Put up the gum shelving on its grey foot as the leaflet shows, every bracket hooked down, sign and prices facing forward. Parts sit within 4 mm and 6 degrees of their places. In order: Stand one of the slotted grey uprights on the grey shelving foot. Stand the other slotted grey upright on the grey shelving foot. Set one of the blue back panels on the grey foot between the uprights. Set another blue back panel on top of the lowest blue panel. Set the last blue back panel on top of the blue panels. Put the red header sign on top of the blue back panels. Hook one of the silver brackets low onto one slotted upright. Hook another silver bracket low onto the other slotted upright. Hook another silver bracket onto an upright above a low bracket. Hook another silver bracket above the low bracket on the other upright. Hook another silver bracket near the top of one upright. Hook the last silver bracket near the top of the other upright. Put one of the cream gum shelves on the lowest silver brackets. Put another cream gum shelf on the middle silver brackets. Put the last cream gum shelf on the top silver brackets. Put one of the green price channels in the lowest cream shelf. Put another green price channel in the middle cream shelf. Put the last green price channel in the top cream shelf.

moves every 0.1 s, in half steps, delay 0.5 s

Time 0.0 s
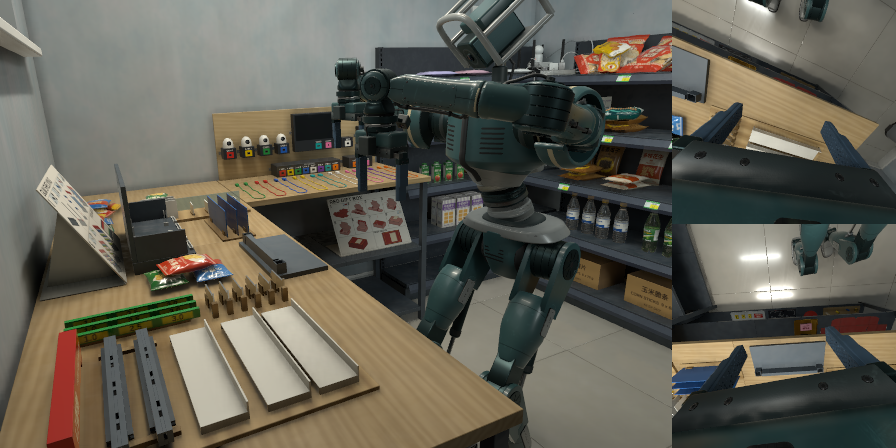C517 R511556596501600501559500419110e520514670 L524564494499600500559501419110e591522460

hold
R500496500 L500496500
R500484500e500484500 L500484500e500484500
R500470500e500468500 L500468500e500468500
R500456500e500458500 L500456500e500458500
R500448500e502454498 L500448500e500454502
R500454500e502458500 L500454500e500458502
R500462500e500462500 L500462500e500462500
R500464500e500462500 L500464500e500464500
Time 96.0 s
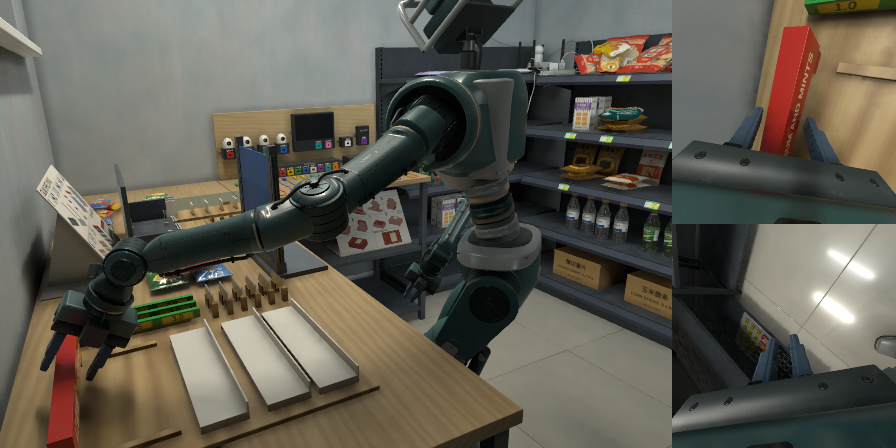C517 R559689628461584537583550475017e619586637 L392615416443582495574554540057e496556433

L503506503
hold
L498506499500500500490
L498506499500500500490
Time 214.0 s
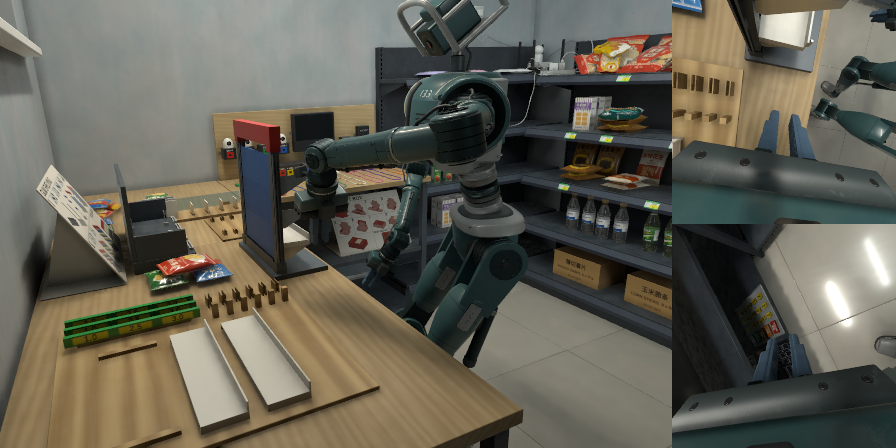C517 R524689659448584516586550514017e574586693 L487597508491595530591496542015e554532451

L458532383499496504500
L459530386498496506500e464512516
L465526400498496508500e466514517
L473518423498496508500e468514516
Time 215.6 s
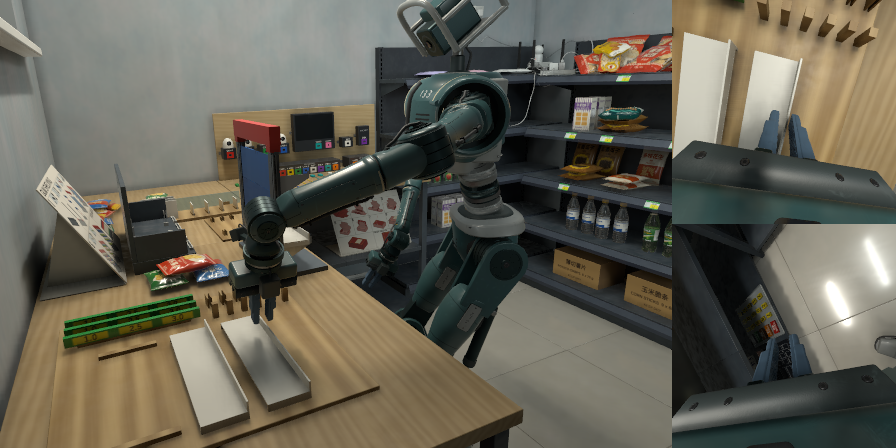C517 R524689659448584516586550514017e574586694 L465614452486595528589500546015e542539457

hold
hold
hold
hold
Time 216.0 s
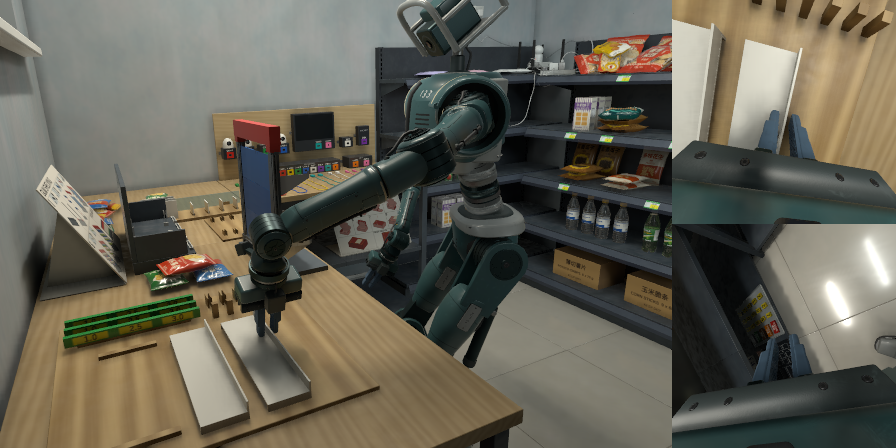C517 R524689659448584516586550514017e574586694 L466619453485595529589500546015e542541458

hold
L500472500
L503444505501500498500
L517424528502498492500
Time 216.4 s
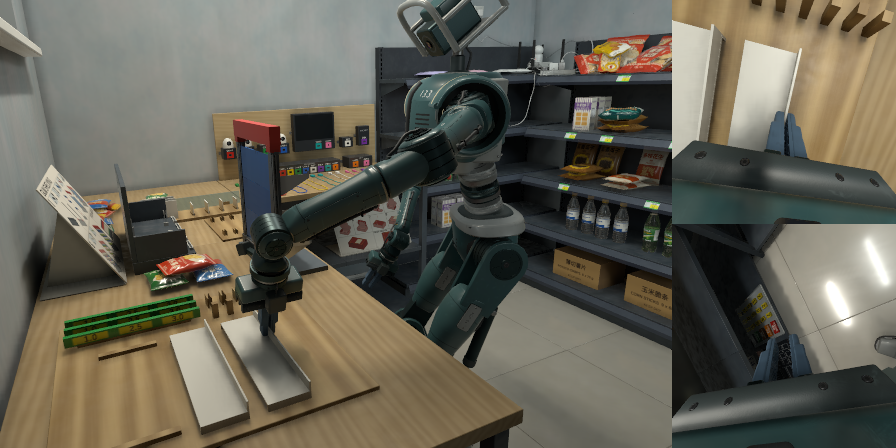C517 R524689659448584516586550514017e574586694 L466619453484594529589500546003e542541457

L537426557505500485500
L556438579506500479500
L568450595505498476500
L574456603503498476500
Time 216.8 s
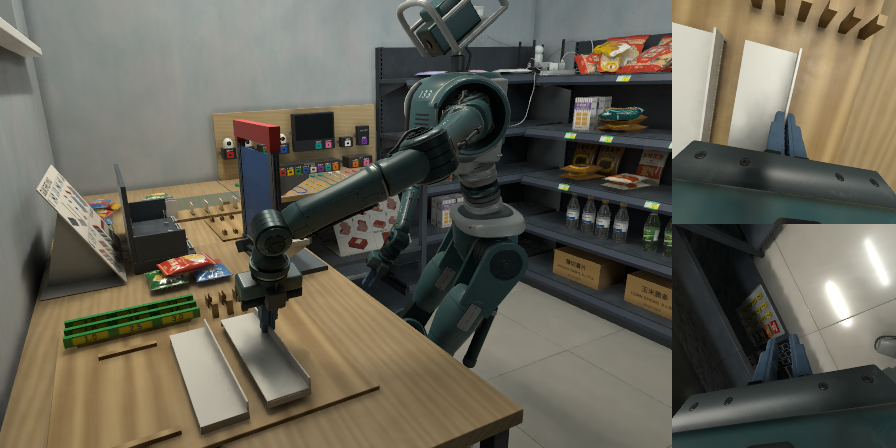C517 R524689659448584516586550514017e574586694 L466616453485594529589500546002e543540457

L573456605501498475500
L574458603499500477500
L572460603496500480500
L571460605493500481500e501488498
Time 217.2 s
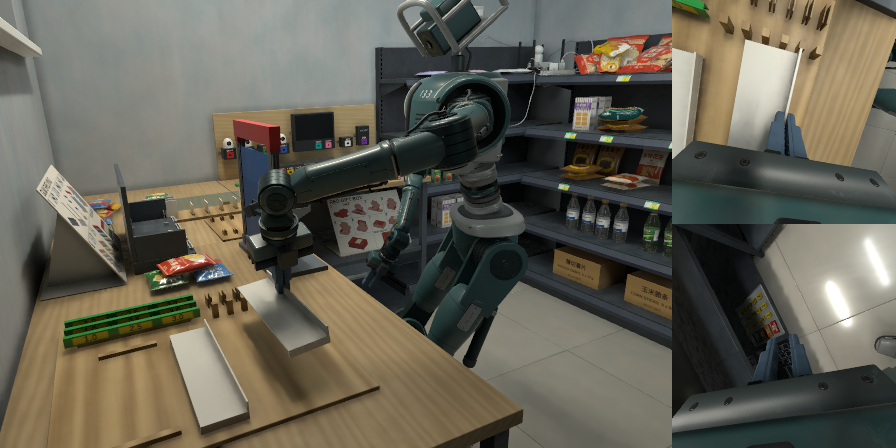C517 R524689659448584516586550514017e574586694 L477600468498595532587486547002e553533452

L571462605491500481500e489488501
L568464608491500483500e473488507
Re500500500 L563468611490502484500e459490513
L553470616491504489500e437490523
